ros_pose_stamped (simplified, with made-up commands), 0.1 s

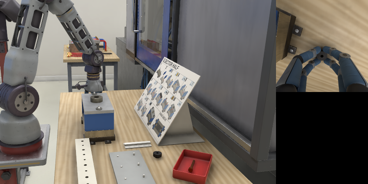R 616 203 870, -1 0 -100, -43 90 1, 4, tips 19 -10 146, 18 10 147, -18 12 147, -18 -12 147. Base. Camera 504 -1166 1353, 23 93 -28, 97 -23 2
pose: {position: {x: 0.6157, y: 0.2026, z: 0.8699}, orientation: {x: 0.222, y: -0.975, z: -0.002, w: 0.003}}
gripper: {position: 0.0038}
thumb: {thumb_x: 0.0189, thumb_y: -0.0098, thumb_z: 0.1465}
index: {index_x: 0.0184, index_y: 0.0100, index_z: 0.1472}
middle: {middle_x: -0.0184, middle_y: 0.0116, middle_z: 0.1468}
ring: {ring_x: -0.0184, ring_y: -0.0116, ring_z: 0.1469}
base: {forward: 0.0000, left: 0.0000, turn_left: 0.000}

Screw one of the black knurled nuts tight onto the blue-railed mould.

pose: {position: {x: 0.6158, y: 0.2027, z: 0.8923}, orientation: {x: 0.222, y: -0.975, z: -0.002, w: 0.003}}
gripper: {position: 0.0000}
thumb: {thumb_x: 0.0189, thumb_y: -0.0063, thumb_z: 0.1445}
index: {index_x: 0.0184, index_y: 0.0022, index_z: 0.1431}
middle: {middle_x: -0.0184, middle_y: 0.0045, middle_z: 0.1433}
ring: {ring_x: -0.0184, ring_y: -0.0037, ring_z: 0.1434}
base: {forward: 0.0000, left: -0.0002, turn_left: 0.000}
